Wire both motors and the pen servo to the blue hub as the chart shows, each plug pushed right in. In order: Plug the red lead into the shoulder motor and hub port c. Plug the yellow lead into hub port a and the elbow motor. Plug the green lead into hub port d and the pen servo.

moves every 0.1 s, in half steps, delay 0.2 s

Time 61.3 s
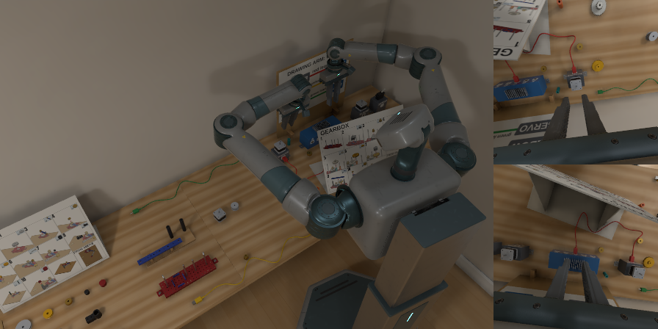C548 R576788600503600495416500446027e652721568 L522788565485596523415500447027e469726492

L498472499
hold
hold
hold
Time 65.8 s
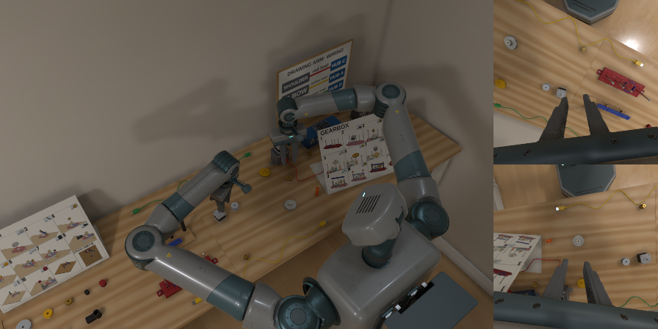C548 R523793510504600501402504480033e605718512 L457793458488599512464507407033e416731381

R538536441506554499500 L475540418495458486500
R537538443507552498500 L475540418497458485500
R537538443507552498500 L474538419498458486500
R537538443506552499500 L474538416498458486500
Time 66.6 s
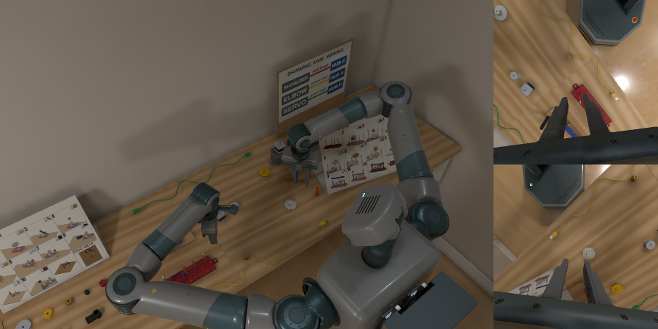C548 R534805492507600505407504538033e609719512 L449805432499600507510507401033e407740354

R538536444507554498500e489502501 L474538419498458486500
R538538444506552499500e484508501 L474538419498458486500
R538540444507552498500 L476538420498458486500
R539544447506550499500 L476544423497462488500
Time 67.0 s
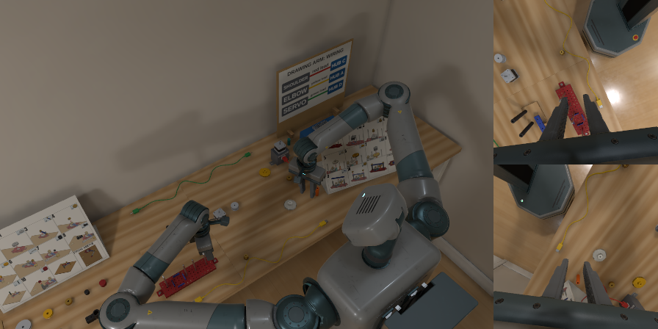C548 R540811483509599507422503563033e608719512 L445812420505600506533505406033e406744339

R538554454506546499500 L475554430499466489500
R539574469503536500500 L474572439499472492500
R538592484503524500500 L472590451499480494500e510530442
R535604497 L473602464e508532461
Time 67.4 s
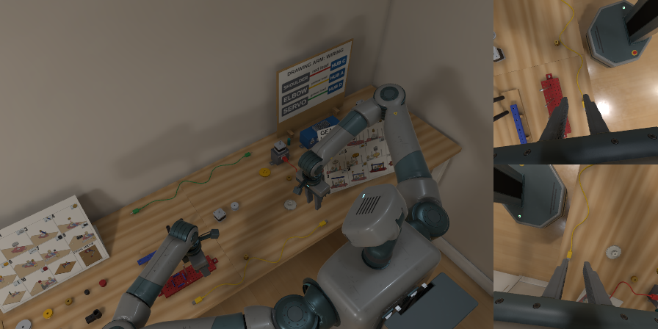C548 R545820476511599508440501580033e605723513 L440820409510599507551501414033e407748324

R532606507500506500500 L475604473e506530476
R525588510 L481588483500498500500
R518566509 L487564487
R511536506 L493536492
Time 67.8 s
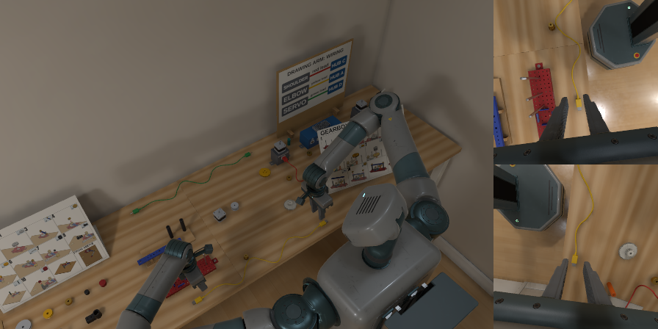C548 R550836476512599507445501584033e606734515 L436836404511599507555500416033e408753318

R506518502502500501500 L498516496
hold
hold
hold
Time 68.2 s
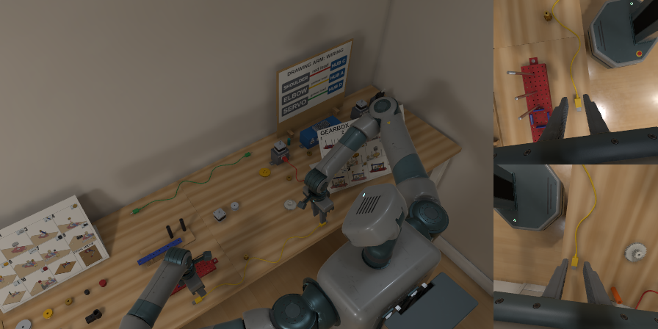C548 R551841477512599507445500584033e607738515 L435841403511599507555500416033e408755318

hold
hold
hold
R503498500 L504496501
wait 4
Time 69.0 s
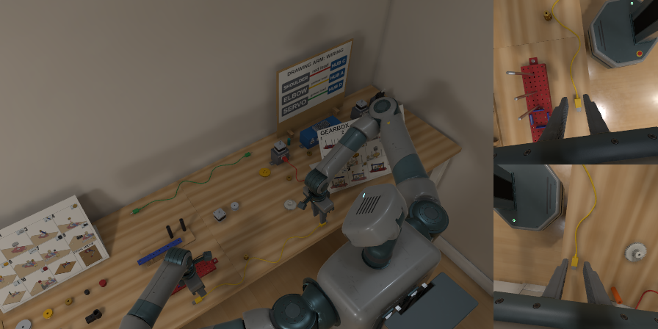C548 R551841477512599508445500584033e607738515 L435841403511599507555500416033e408755318

R509514505 L496512495
R517530508500502500500e509516502 L490528490500502500500
R526552512 L484550485
R527564514499504502500 L482564484500504500500
R521568512 L487570487
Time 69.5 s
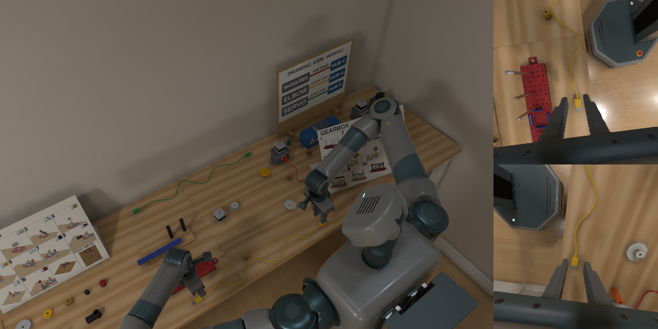C548 R552843478512599508446500584033e608740515 L434843403511599507555500416033e409756317

R514564505 L493564492
R507550501 L498550496
R504534501 L500534497
R503518500
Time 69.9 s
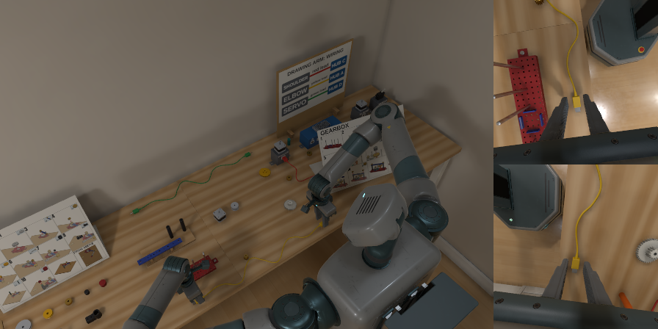C548 R555855480512599507447501585033e610747516 L432855401511599507553499415033e409759317

hold
hold
R501500498500500500467 L503498500500500500467
hold
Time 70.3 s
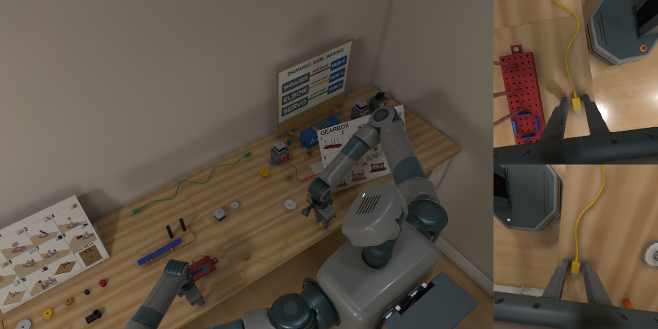C548 R556857480512599507447500585033e610749516 L432857401511599507553500415033e409760318

hold
hold
hold
hold
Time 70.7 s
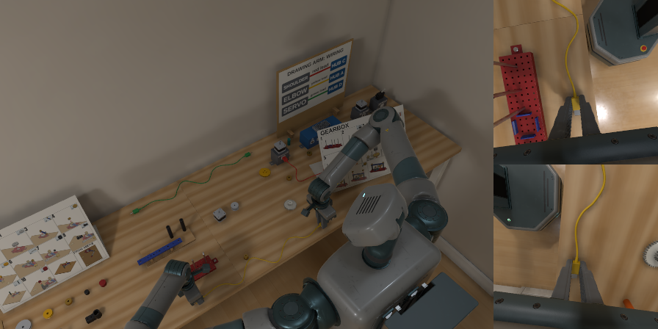C548 R555857480512599507447501585016e609749516 L432857401511599507553500415016e409760318

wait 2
R504488498 L502488497
R505476496502500501500e499482502 L505476494
R506452492 L507452491
R507430488 L511430489
R505402484 L514402488
R505380481e509416495 L519378489e499456479
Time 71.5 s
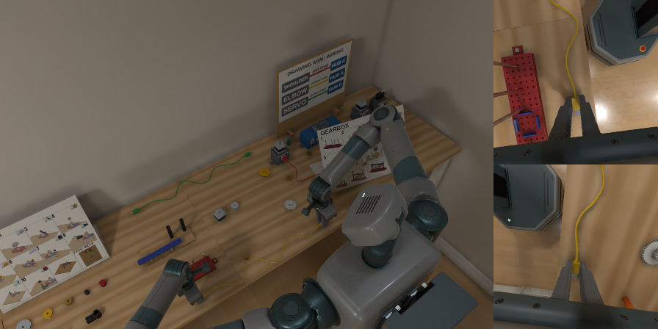C548 R556853479511599507447500585016e610745516 L432853400511599507553500415016e409758315

R500362480 L519362492499500502500
R497354480 L521352496
R493350482 L521350499
R491352485500498497500e509398479 L523352503
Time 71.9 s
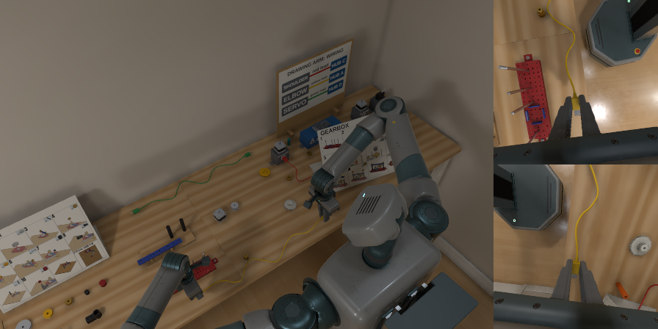C548 R556832476511599508447499585016e613731515 L435832399510599507553501415016e410751312

R485362496500492497500e507404478 L521362512500504500500
R478378508501486498500e504418478 L519376525500508500500
R464400527500478500500e502440481 L517398541500514500500
R453422547500470500500e497462488 L514420557498520499500
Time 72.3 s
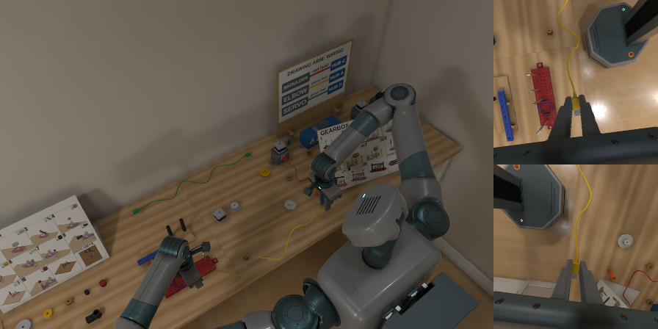C548 R554812475511599508445499584016e615716511 L437812400510599507553501415016e409745313

R441444566500460500500e488480493 L512442573500524500500
R433458580500454500500e481494498 L511458584500528500500
R429468589502450501500e477500500 L509468590499530502500
R426472592502448501500 L509472593499532502500
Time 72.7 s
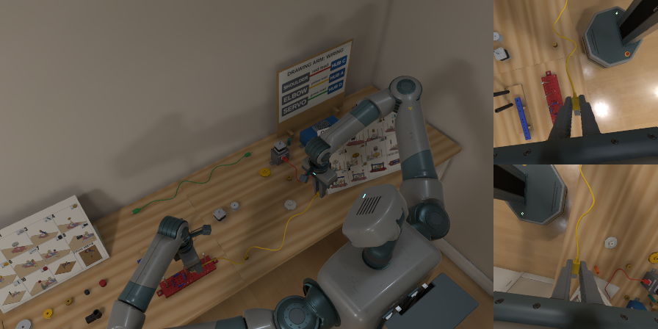C548 R546800482510599510432500573016e614711510 L439800408511599506544500410016e407741326

R425474594502446501500 L508472595500532503500
R426474592502446501500 L508472595502534501500e504480606
R425474594503446500500 L508472595502534501500
R423472592504446501500 L509474593502532501500
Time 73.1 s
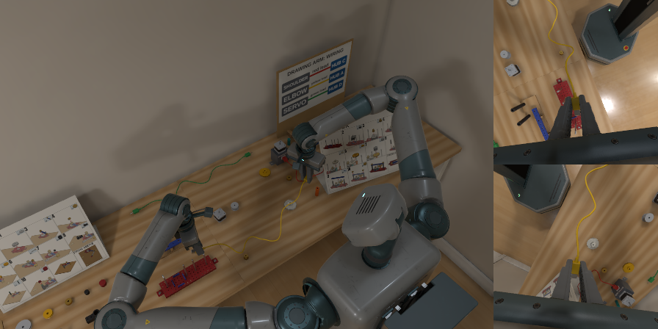C548 R534796496507599512414500552016e609712510 L440796423512599503528500404016e406738343

R423474592503446502500 L509474593502532501500
R425474591503446502500e454510500 L509474593502532501500
R425474591502446501500e450512499 L508472595502532501500
R425474591502446501500e444510497 L508472595500532503500
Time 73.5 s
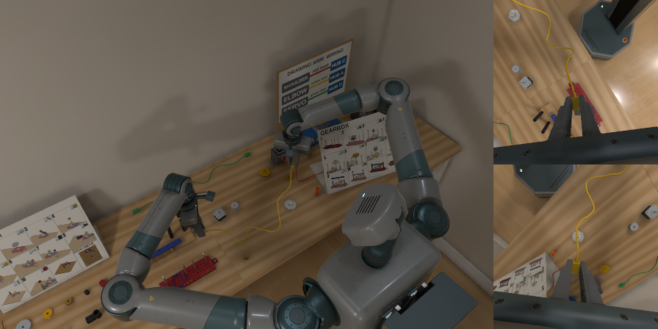C548 R521791513503599514402500521016e603714510 L441792440512599501508500400016e408736358

R425474591502446501500 L508474595500532503500
R423474592503446502500 L508474595502532501500
R425474591503446502500 L509474593502532501500
R425474591504446501500 L507472592502532501500
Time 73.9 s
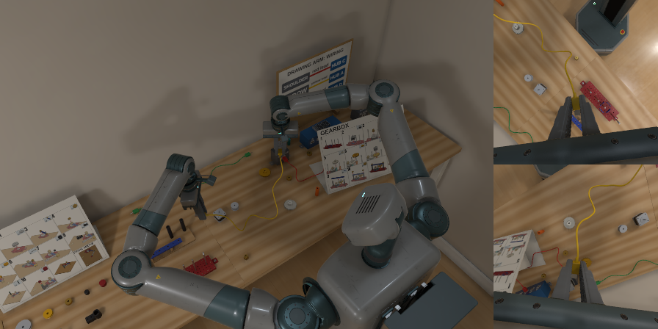C548 R510788525499599514400500496016e595716510 L442788453512599499492500400016e413733374

R424474588504446501500 L507472592502532501500
R427474585504448501500 L507474589502532501500
R435478574503454502500 L507478579502528501500
R447480562503462502500 L505482565500524503500
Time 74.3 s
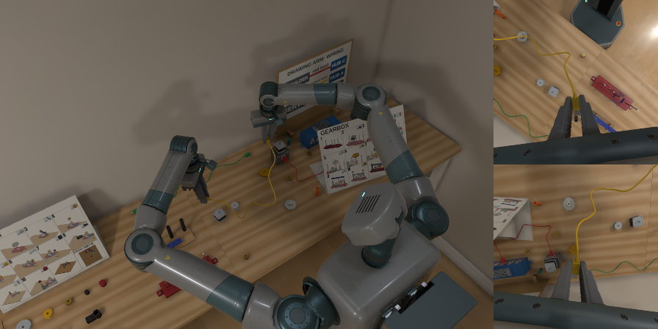C548 R498784540495599513406500467016e583719508 L442784468512599497475500403016e419731389

R463486545503472502500 L506484545502516504500
R475488529503482500500 L505488529502510501500
R488492516503490500500 L503492515502506501500
hold
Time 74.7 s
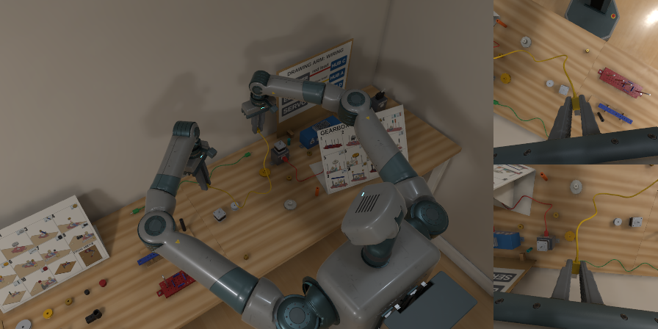C548 R489782550491599513415499448016e573721505 L443781478510599496463500407016e425730398

hold
hold
hold
hold
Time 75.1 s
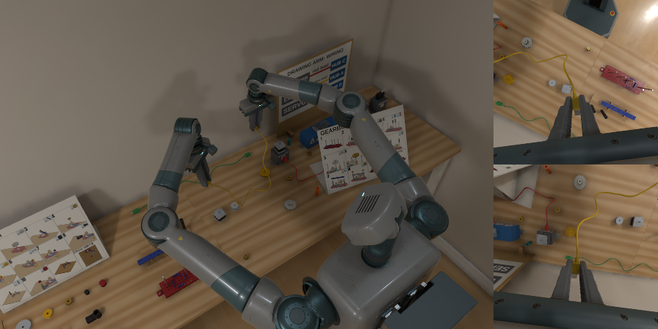C548 R488781551491599513416500446016e571721505 L443781480510599496461500408016e426729399

hold
R501498496 L501498496
L501500496
hold
hold
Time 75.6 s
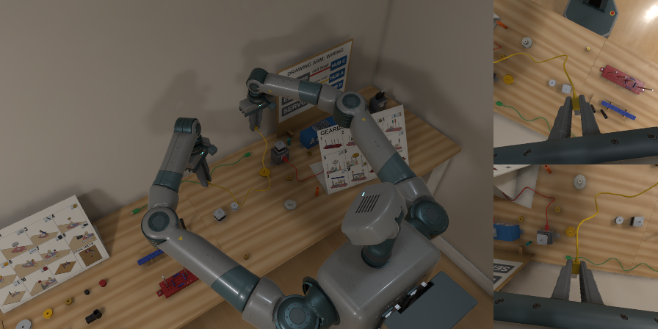C548 R488781551491599513416500446016e571721505 L443781479510599496461500408016e426729399

hold
hold
B503496496
B509488490
L504498501 B516479483
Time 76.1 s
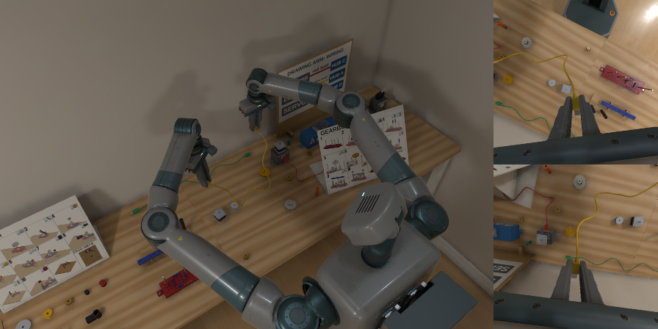C548 R489781551492599513415500447016e572721505 L443781480510599496461501408016e426730400

R509504507 B522471476
R509504507 B527463469
R507500501499500502500 B531456464
R505496496 B535450460
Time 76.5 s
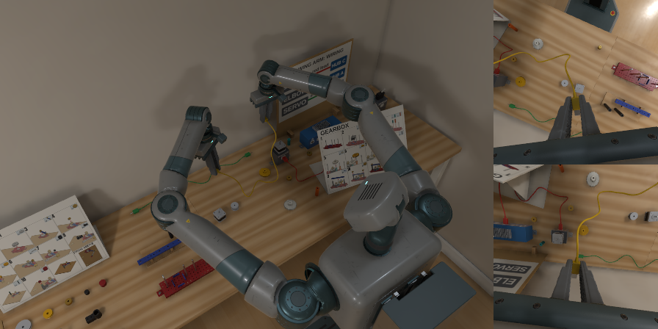C548 R506781570493599514412500452016e586721518 L456782502510599495455501411016e434730423

B537446456
L502496497 B539444453
B540443452
B541443452
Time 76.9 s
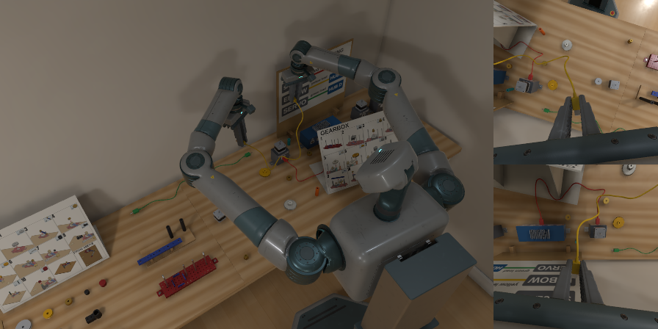C548 R548781605494599515406500465016e615721540 L488781545509599494443500418016e452730464

B539444454
B537447456
B534451460
B530457464
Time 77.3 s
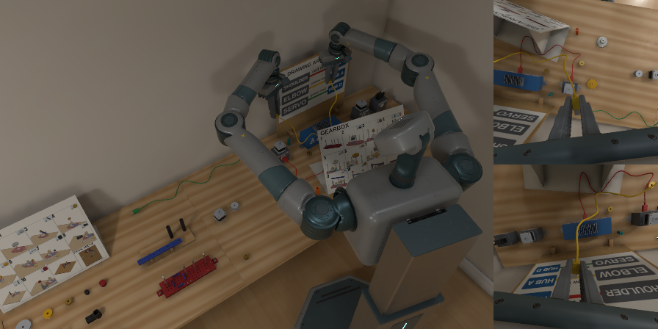C548 R585782630496599515403499476016e649721559 L519782577508599493434500425016e477730505

B526464470
B520473477
B514481484
B508490491
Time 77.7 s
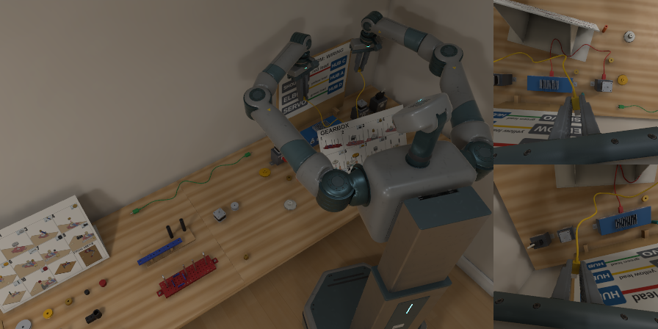C548 R617781646497599515401499485016e674721570 L546781598507599492427500431016e497729531

hold
hold
hold
hold
